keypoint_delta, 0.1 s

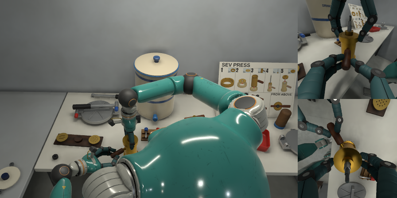R -69 790 676, 0 100 0, -21 1 98, 59, tips 0 -39 145, 12 38 146, -12 38 146. L -136 827 622, 70 35 62, 66 1 -75, 12, tips 0 15 145, 12 -14 146, -12 -14 146. Base. Camera 906, 1 64 77, 100 -1 0

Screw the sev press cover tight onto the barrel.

R500499502501499494501501503t500498500i500501500m500501500 L499499498503501496497501503t500502500i500498500m500498500 B500500500
